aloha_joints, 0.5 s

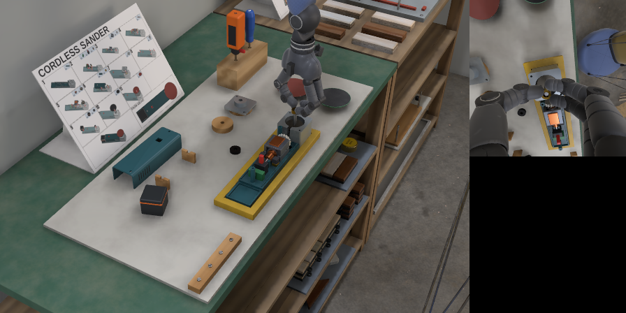R joints 83 56 -111 122 -68 -16 6, 563 -313 115, 0 2 -100, -83 56 1, 5, tips 0 -18 160, 15 4 159, -15 14 161. Torso joints 926. Base. Camera 438 1167 1158, 15 -76 -63, -98 -19 0
[1.457, 0.984, -1.936, 2.121, -1.188, -0.286, 0.111, 0.03, 0.000, -0.018, 0.160, 0.015, 0.004, 0.159, -0.015, 0.014, 0.161, 0.926, 0.000, 0.000, 0.000]

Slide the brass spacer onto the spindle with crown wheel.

[1.439, 0.979, -1.938, 2.108, -1.174, -0.298, 0.099, 0.00, 0.000, -0.014, 0.158, 0.015, 0.004, 0.159, -0.015, 0.008, 0.158, 0.926, 0.000, 0.000, 0.000]
